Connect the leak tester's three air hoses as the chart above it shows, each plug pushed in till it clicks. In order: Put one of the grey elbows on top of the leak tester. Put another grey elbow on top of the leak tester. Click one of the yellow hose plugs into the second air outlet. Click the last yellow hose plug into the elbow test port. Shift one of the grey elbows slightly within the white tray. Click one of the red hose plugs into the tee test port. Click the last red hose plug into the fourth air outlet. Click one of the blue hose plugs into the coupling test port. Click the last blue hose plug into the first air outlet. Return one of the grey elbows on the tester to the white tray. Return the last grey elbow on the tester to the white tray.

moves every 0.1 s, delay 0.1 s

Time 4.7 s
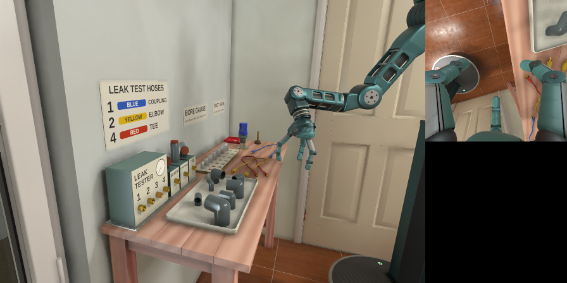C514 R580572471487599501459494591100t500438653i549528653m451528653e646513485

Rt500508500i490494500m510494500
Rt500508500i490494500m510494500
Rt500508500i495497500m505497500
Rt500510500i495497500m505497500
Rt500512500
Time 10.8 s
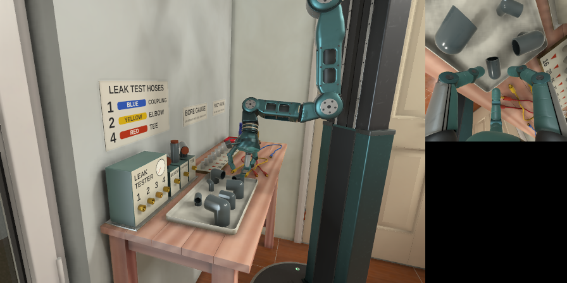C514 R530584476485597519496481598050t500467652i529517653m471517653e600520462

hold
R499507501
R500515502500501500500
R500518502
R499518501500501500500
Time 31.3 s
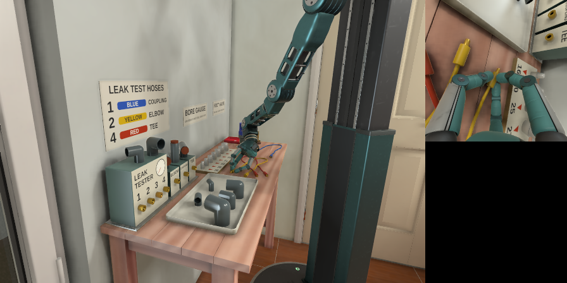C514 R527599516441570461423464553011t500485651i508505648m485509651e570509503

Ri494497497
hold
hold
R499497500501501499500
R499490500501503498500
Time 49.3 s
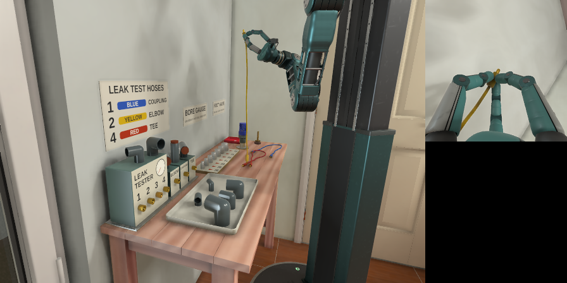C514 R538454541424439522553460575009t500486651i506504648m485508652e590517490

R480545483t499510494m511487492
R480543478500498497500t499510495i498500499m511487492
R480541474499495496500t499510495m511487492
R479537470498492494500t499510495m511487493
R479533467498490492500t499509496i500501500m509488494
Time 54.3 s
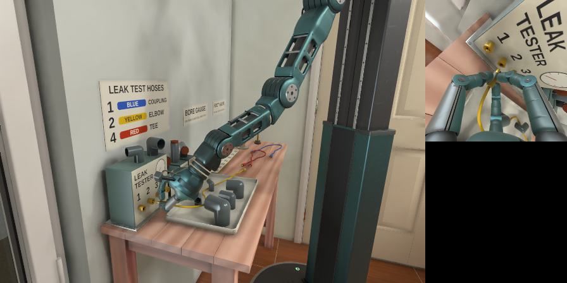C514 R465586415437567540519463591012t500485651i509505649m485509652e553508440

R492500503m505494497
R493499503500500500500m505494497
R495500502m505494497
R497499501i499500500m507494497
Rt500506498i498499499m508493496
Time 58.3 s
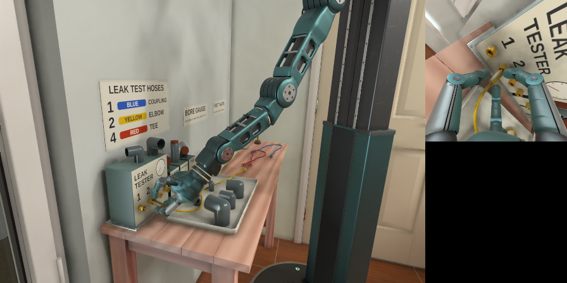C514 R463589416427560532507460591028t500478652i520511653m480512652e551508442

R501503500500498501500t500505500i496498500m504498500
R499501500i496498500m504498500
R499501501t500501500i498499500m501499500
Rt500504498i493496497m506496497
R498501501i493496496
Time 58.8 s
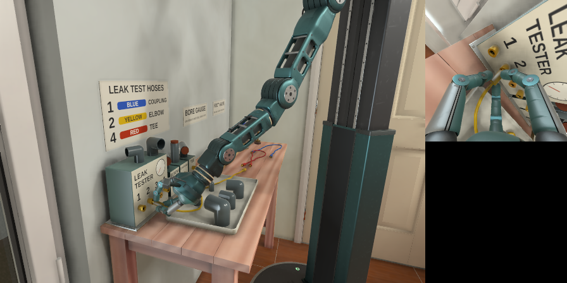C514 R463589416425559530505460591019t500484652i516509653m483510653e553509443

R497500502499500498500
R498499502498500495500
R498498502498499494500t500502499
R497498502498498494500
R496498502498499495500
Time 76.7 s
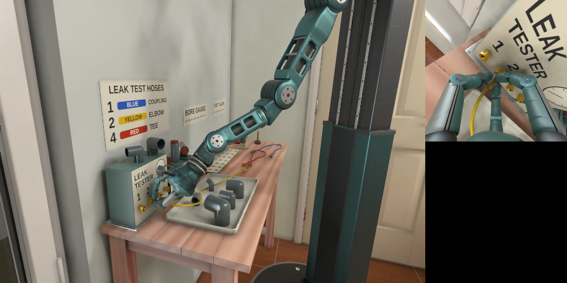C514 R460587418428566520504474597009t500484649i509505649m489506647e552510448

hold
hold
R482494507
R480493508
R479493509
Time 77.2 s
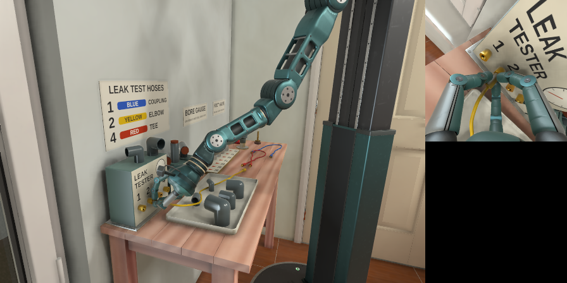C514 R460587418428566520503474597009t500484649i509505649m489506647e552510448

hold
R479493509
hold
hold
R486497506
R492500504t500518490i482489485m519489487
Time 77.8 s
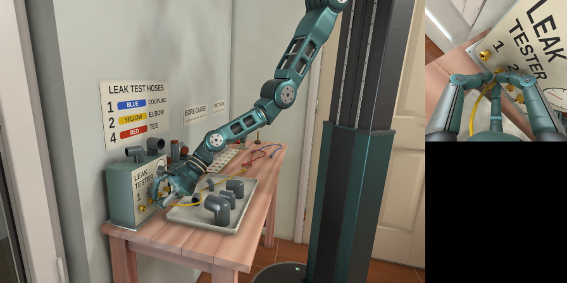C514 R460587418428566520502474597009t500484649i509505649m489506647e552510448

R493501504t500506497i493496495m507496496
R493500504t500499500i500500499m500500501
R494500503t500499500i501500500m500500501
Rt500499500i502501500m499500500
R496500502t500498500i503502501m499501500
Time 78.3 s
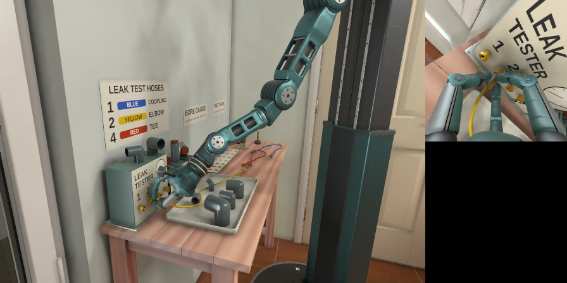C514 R460588418427565520504474597012t500482650i509505648m487508648e553511448

R498501502t500497500i506503502m498501500
R500501500t500497500i507504502m498501500
R503502500t500499500i508505503m498501500
R502501500t500501500i508505503
Rm501500500
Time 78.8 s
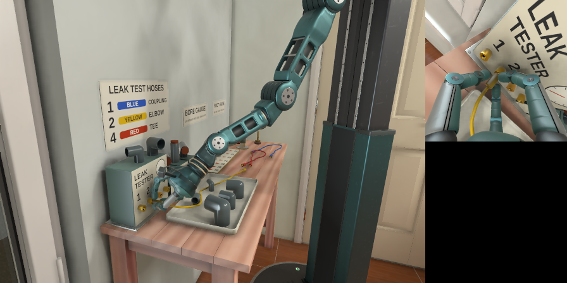C514 R460588418426565520504474597019t500479650i512507648m484509648e554511448

Ri505503503
hold
hold
R502500500501499501500
R504500499502499503500
R505501498501499503500
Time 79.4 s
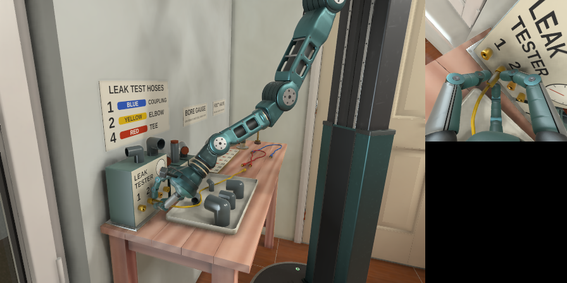C514 R461588418425564520504473596020t500480650i516509650m485508648e555511448

R504501498501499502500i501500500
Rt500497501i503502500m496502502
Rt500495502i504502501m494503504
Rt500495502i505503501m493504504
Rt500502502i497498502m500500503
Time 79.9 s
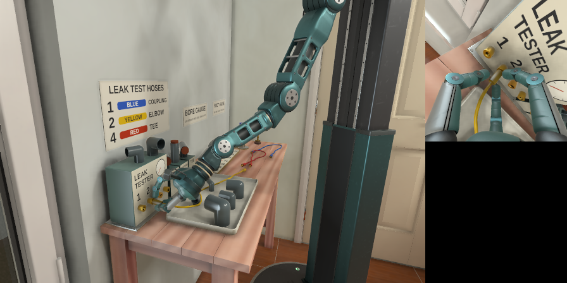C514 R463588417424561520503472596029t500476651i520512651m481511651e556512448

Rt500510501i492496501m507496501
Rt500503499i496498499m505497499
Rt500514494i483490491m518490491
Rt500503500i497498500m503498500
Rt500508497i491495496m509495496
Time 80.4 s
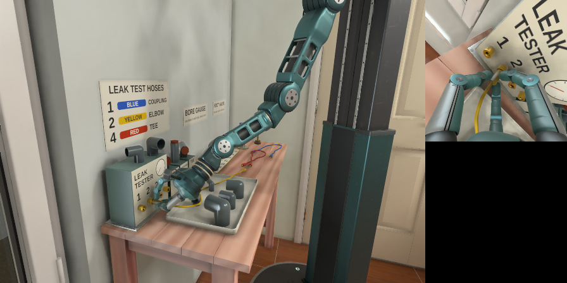C514 R462588417424561520503472596014t500484651i513508651m487507650e556512448

Rt500518490i478487485m521488485
Rt500525485i471483477m529483477
R500501500499500498500t500521488i474485481m525485481
R499500500499500495500t500520489i476486482m524486483
R498500501498500494500t500519489i477487483m523487484
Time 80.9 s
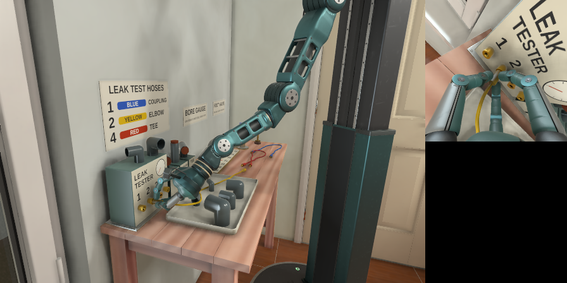C514 R462588417424562520503473596012t500485651i512507651m488507650e556512448

R497500501498500496500
R495499502499500497500i478487484m522487484
R492499503t500518490
R489499504
R487498505500501500500
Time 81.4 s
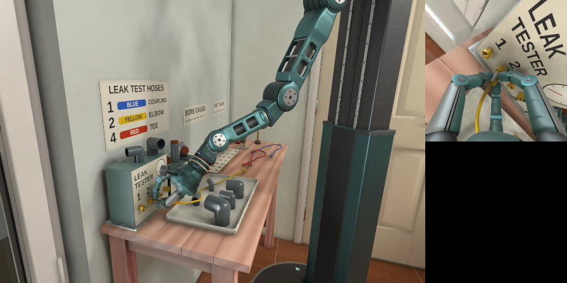C514 R462587417428567519501474597012t500485651i511507650m488507650e555512449

R486497505t500520489i477487484m523486484
R486498505i477487483m524486483
Rt500521488i476486482m525486482
hold
hold
R487498505501501504500
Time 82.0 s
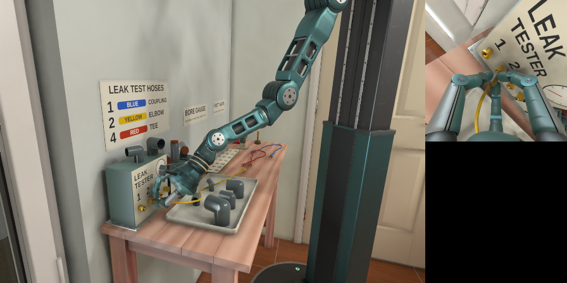C514 R462587417429568519501474597011t500485651i511506650m488507650e554511449

R487499505502501506500
R487499505502501507500
R486499505501502507500t500522487i475486481m526485481
R486499505501502506500
R486499505501501504500m526485480
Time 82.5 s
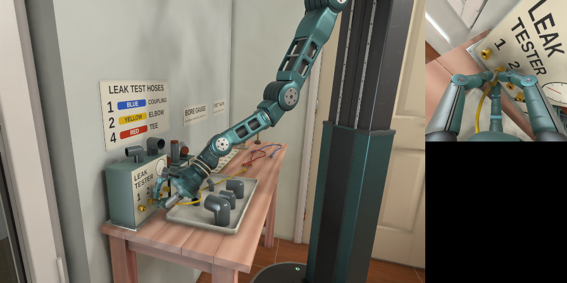C514 R462587417424561521504472596011t500485651i511506650m488507650e554511448

Rt500523487i474485480m527484480
Rt500523486i473485479m528484479
R486498506500501501500t500524486
hold
R487498505i473484478m528484478
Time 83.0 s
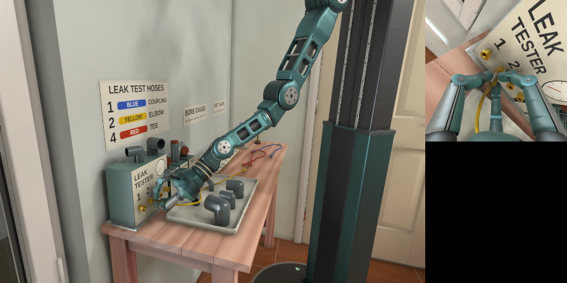C514 R462588417422559522505471596011t500485651i511506650m488507650e554511447

R492499504500501501500
R496500502t500518490i479488485m522487485
R497500502t500507497i492496496m508495496
R498500502t500499500i500500499m500500501
R498500501t500499500i501501500m499500500
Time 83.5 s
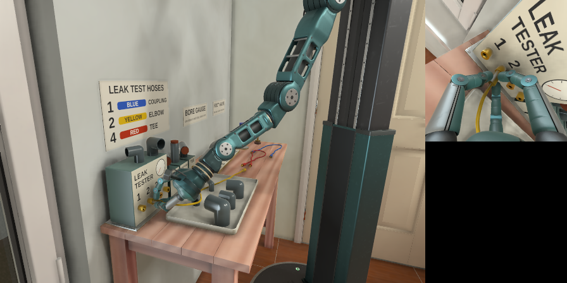C514 R462588417422558522506471596012t500484651i511506650m488507650e556512447

Rt500499500i502501500m499501500
R500499500t500498499i502501500m498501499
R502498500t500495500i506503501m495503500
Rt500492501i507504502m493504501
Rt500495502i507504502
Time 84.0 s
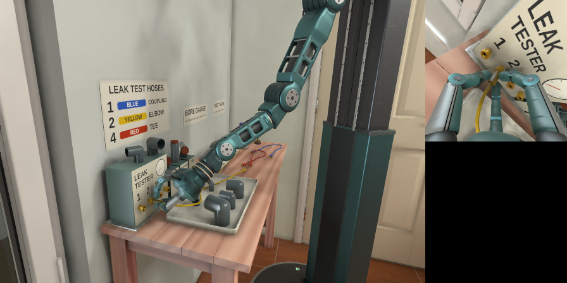C514 R462587417422558523506471596019t500480651i514508650m485509650e557512448

Ri505503501m496502501
Ri503502501m498501501
R500499499i501501501m498501501
R503493499m500500501
R508485499t500503500i498499500m501499500
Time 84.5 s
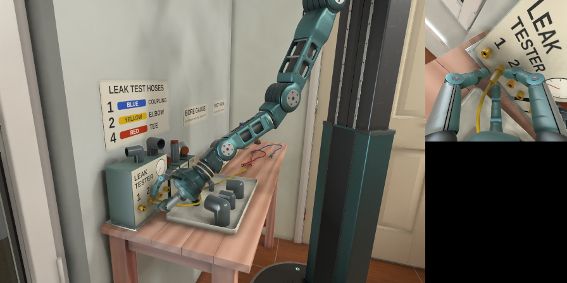C514 R462587417422558523506471596033t500475653i521512652m478512652e557512448

R516478505500504499500t500503499i496498499m503498499
R524476513500508499500t500509497i489494496m510494496
R528483524501513498500t500502499i498499499m501499499
R528491532501516498500t500505499i494497498m506497498
R527496536501518498500t500496502i505503502m496502502
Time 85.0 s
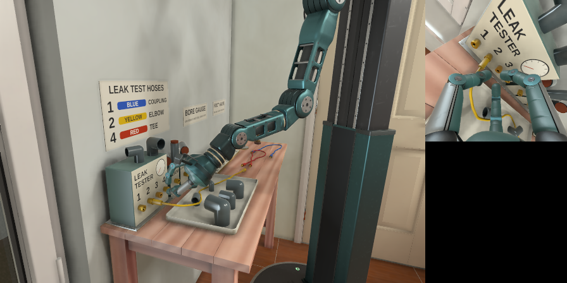C514 R473577423426560531516471594019t500482651i515508650m484509650e572518454

R527498536500518497500
R526498535500518497500
R526499535500518498500
R526501535500518498500
R525502535500517497500
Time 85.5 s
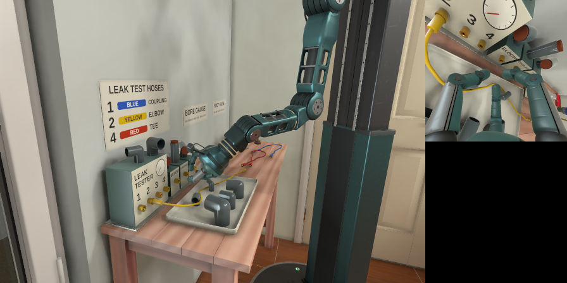C514 R488576443443563553545469584027t500478653i519511652m481511652e583520462

R524504534500517497500
R523505533500518498500
R523505533500518499500
R523506534500518498500
R522506534499517498500
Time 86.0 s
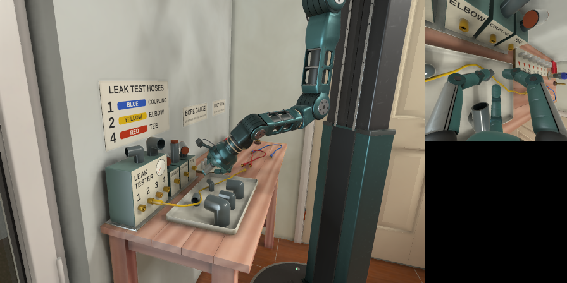C514 R502578462466566568568468565028t500478653i519511652m481511652e590521466

R522506534499517498500
R523506534499517498500
R523506534499517499500
R523506535499518499500
R522505534499518499500
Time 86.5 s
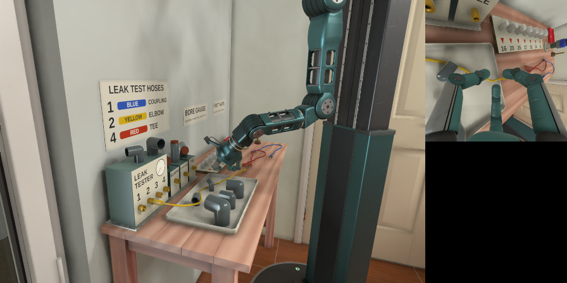C514 R515582482492568573585466541028t500478653i519511652m481511652e595520468

R522505534499517499500
R523506534499517499500
R521506532499516499500
R519505529499514499500
R514503521499510499500
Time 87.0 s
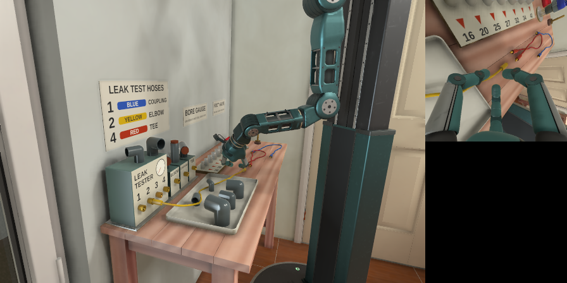C514 R528585500517570569593465512028t500478653i519511652m481511652e598520466

R509502514499507500500
R504501507500504500500
R501500502
hold
hold
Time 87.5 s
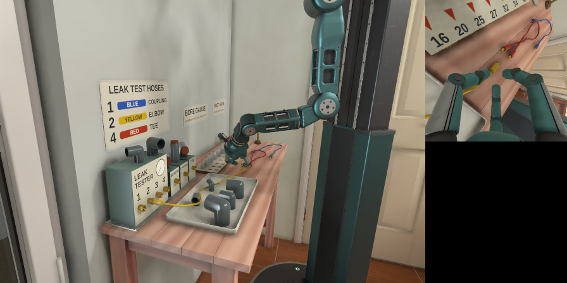C514 R533586507526571566594465501028t500478653i519511652m481511652e598520465

R502505504500499500500
R505510509500498500500
R507514513500498500500
R508516515500498500500
R507515513500498500500
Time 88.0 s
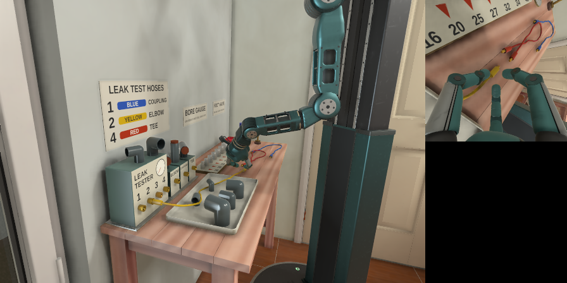C514 R535591512524571566594465504028t500478653i519511652m481511652e598520464

R505512510
R503509508
R503507506t500503500i498499500m501499500
R501504503t500505500i496498500m503498500
R500502501t500505500
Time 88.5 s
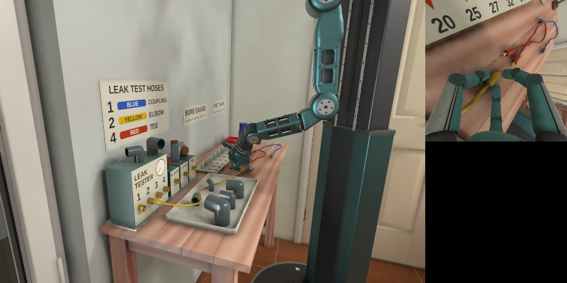C514 R537596516523571566593465505026t500479653i519511652m481511652e598520463

R500501500t500505500i496498500m503498500
R500501500i496498500m503498500
R500501500m503498501
R500501500t500503498i496498498m503498498
R500502500t500508496i492495495m508495495
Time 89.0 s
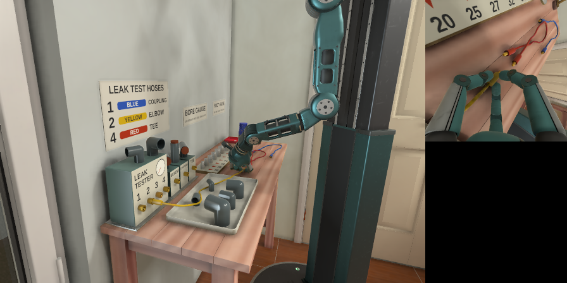C514 R537597516523571567593465505015t500485653i513508652m485509653e597520463

Rt500509495i491495494m510494494
R500501500i493496496
R500502500t500509496i494497497m512493494
Rt500509496m512493493
Rt500510496m513492493
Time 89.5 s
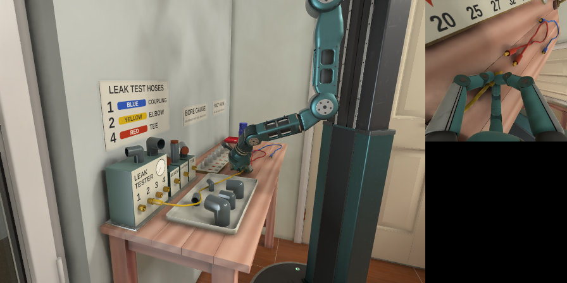C514 R537598516523571567593465505006t500487651i504502647m486508651e597520463

hold
Rt500508496m511493494
R500499500t500507497i499500500m509495496
R501494500500499500500t500506497i500500501m508495496
R500487500t500504498i503502502m506496497
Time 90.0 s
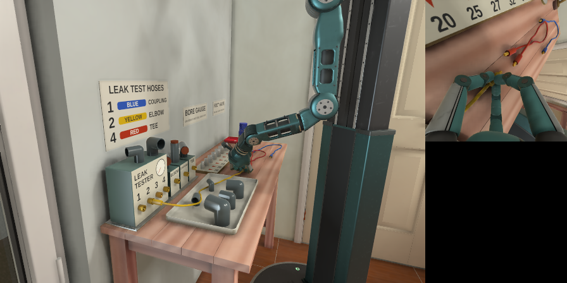C514 R537597516523571567593465505006t500487652i503502647m486508652e597520463

R496479503499498500500t500503498i504502502m505497497
R490475507t500503499i504503502m505498498
R477480516498505501500t500503499
R463486525496513502500t500505498i501500500m506497497
R455488529494517503500i499499499
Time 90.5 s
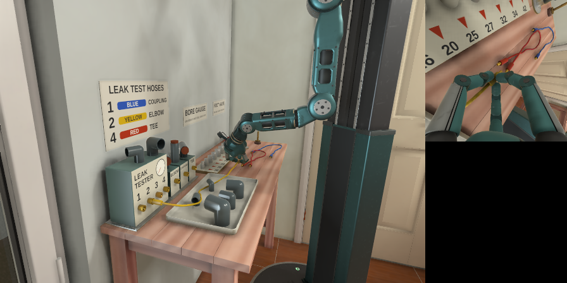C514 R530587521524573564594466503010t500486652i508505649m486508652e595520463

R455485525494515503500t500506498i498499499m508496497
R461475509494508503500t500506497i498499499
R470465491494501504500m508495496
R482461474495493504500m507496496
R492461464497487502500t500504498i501501501m506497497
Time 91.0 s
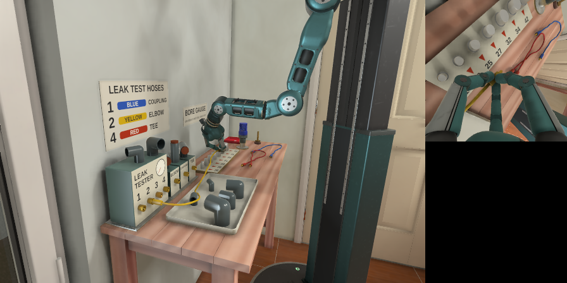C514 R509574526529581550595471492008t500487652i506504648m486508652e572519472

R497461462500486500500
R497460463503486498500
R497460466507487497500t500505498
R498460468511488496500
R499460470514489496500
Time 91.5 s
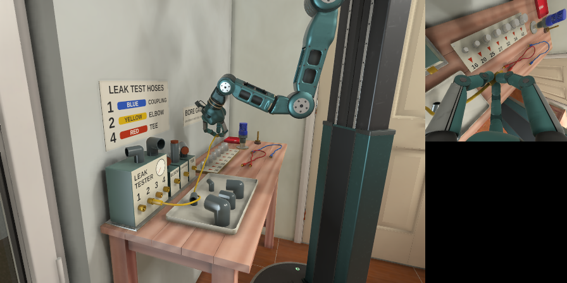C514 R507552506516578561594469515009t500486652i507504649m486508652e577520467

R500461471515489496500
R500461471515489497500t500504498
R499462471514490498500m505497498
R500463470514489499500i501501501
R503465467514488499500
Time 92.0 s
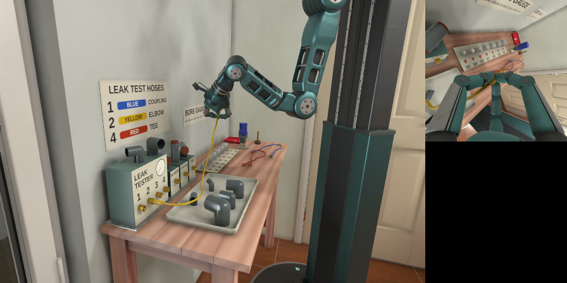C514 R506530490504557582588460524009t500486652i507504649m486508652e577520463

R508469462513488500500
R511473457511488501500t500504499
R515478454509487501500t500503499
R518483452507487501500m504498498
R520488451506487501500t500503499i502501501
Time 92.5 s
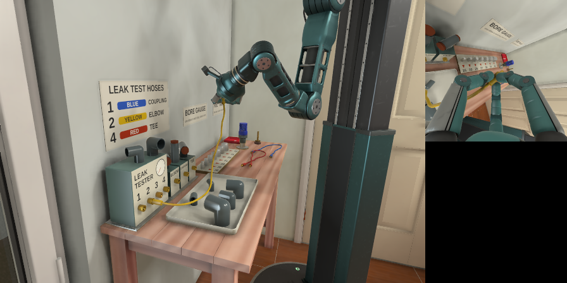C514 R512514468481539590581454536010t500486653i508505650m486508652e579520458

R520493451505487501500t500502499i503502501m502499499
R518499450503486500500
R514506452501485500500t500502499i502501501m501499499
R503520461498485499500m502499499
R491535473495486497500t500504498i498499499m504498498
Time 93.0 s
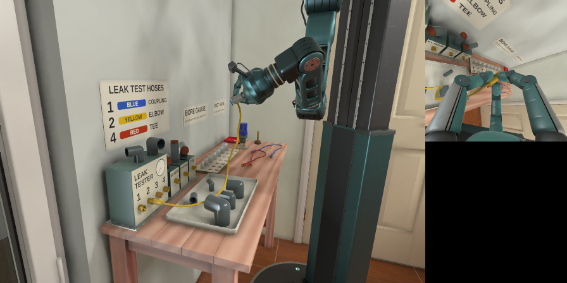C514 R520513441456533584569453555013t500485653i511506651m485508652e583520453

R480544489493488495500m505497498
R474547501491490494500t500505498i497498499
R472548507491491494500i497498499m506496498
R472548508491492494500t500505498m506496497
R474548509492491493500t500504498i500500499m505497497
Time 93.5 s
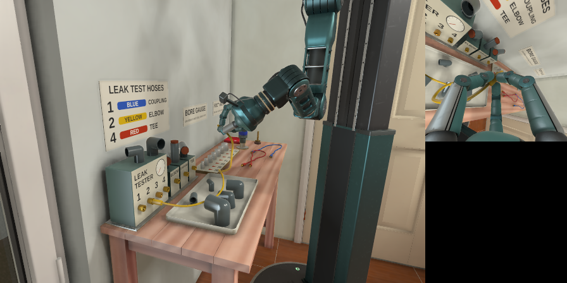C514 R508537437445547569553456572009t500486652i508504650m486508652e586521461

R475549510492489493500t500503499i502501501m504498498
R478550513493486494500t500502499i503502501m502498499
R480549515494484495500
R485545516495483495500
R489542516495482495500t500503499
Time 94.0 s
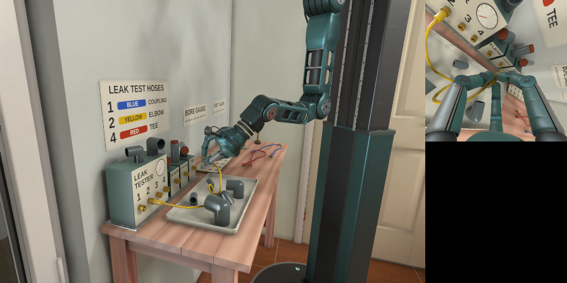C514 R496563442437560549528459587012t500486653i510506650m486508652e591521467

R491540516496482496500t500504498i499499499m504497498
R491538516498483497500i498499499m505497498
R486531515499485497500t500504498
R481524514499488498500
R480515511499493499500i499499500m506496497
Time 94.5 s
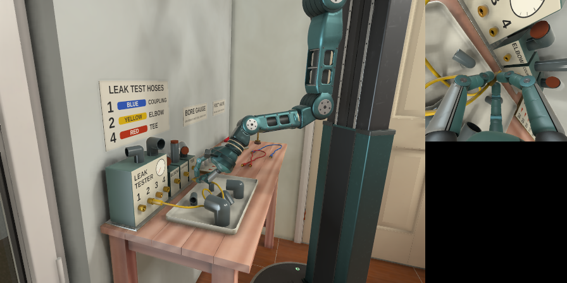C514 R489583450430567525498463593010t500487652i509505650m485508652e593521466

R483508508
R490502504500499500500
R497500501t500503499i501501501m504497498
Rt500502499i502501501m504498498
hold
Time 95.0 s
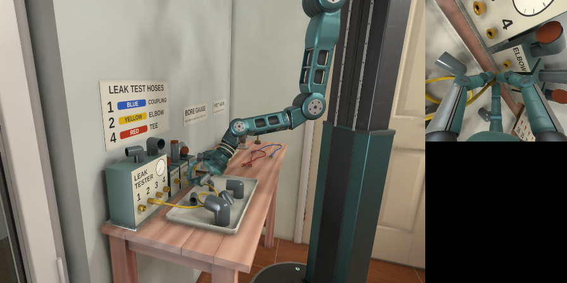C514 R483586453429567522494463593010t500486652i508505650m485508652e586521465

hold
R498500500501499502500
R497501501501498504500
R496501502502496506500
R496501502502496508500
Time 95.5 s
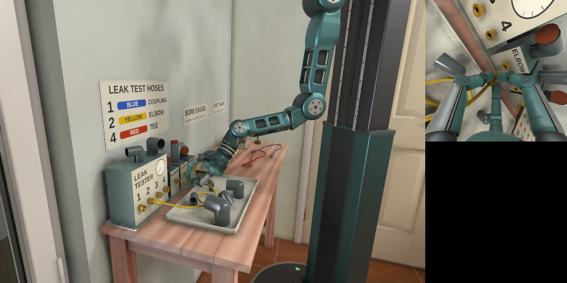C514 R482586453426564521493462592011t500486652i509505651m485508652e586521465

R496501502502497507500
R496501502502497505500
R494500502501498503500
R494500502
R494500502
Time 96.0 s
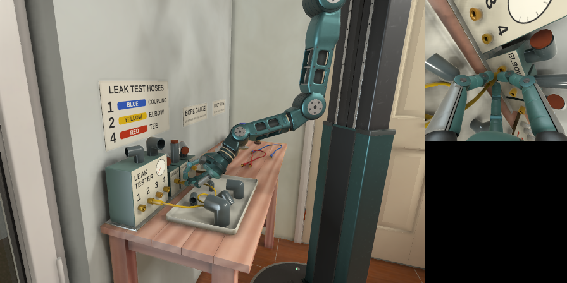C514 R479586454419556519492458591011t500486652i509505651m485508652e586521465

R494500502
R495499502
R496499502500500501500
Rt500504498i499499499m504497498
R496500502t500505498i498499499m506497498
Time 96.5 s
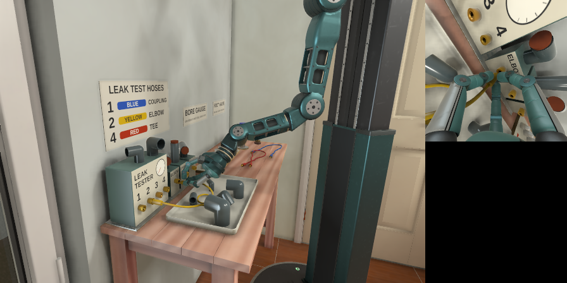C514 R479586454419556518492459591011t500486652i509505651m486508651e584521465

Rt500508497i495497497m508495496
R495499502t500513494i489493493m515491492
Rt500517491i485491489m521488487
R494500503i489494493m520488488
R492500503t500515493i494497496m519489489
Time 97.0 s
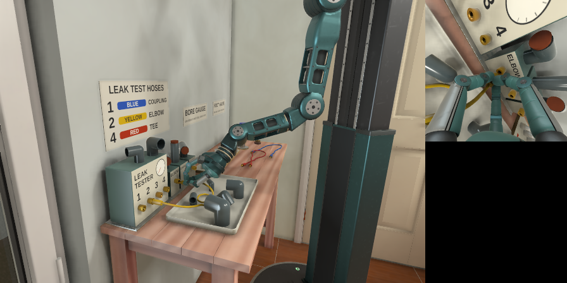C514 R478586454419556518492459591003t500487652i501501645m487508651e584521465

R491499504t500514493m518489489
R489499505i495497497m517490490
R486499505t500513493i496498497
R484499506t500514493m516491491
R484499506
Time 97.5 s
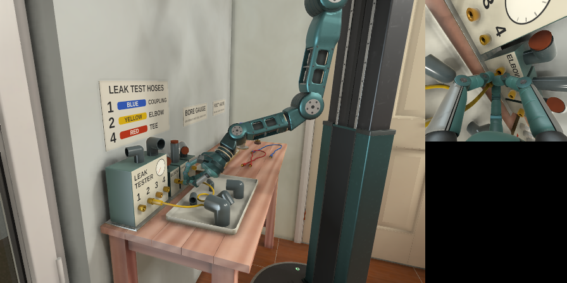C514 R478586455420557518491459591003t500487651i501501645m487508651e583520465

Rt500515493i495497497m517490490
Rt500515492i494496496m518490489
hold
hold
Rt500516492i493496496m519489489
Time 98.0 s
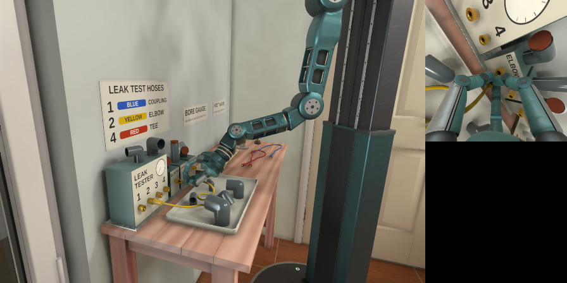C514 R478586455420557518491459591003t500488651i501501645m487508650e582520465

Rt500517491i492495494m521488487
R486500505i491495494
R492500503500500501500
R499500501500500500500
R501501499501501502500
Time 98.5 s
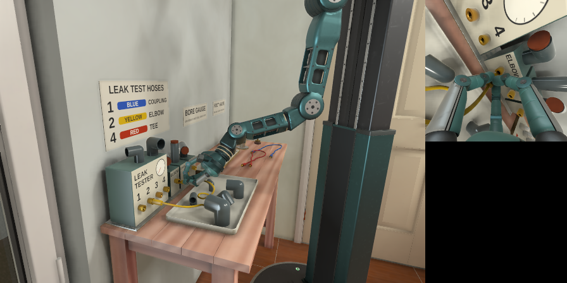C514 R478585455420557518491460591002t500488651i501500645m487508651e583520465

R501501498502502505500
R501500498502503507500i493496494m520489488
R501499498502503507500t500516492i493496495
R501500499501502504500t500511495i499499499m513492493
R500500500t500510495m512493493
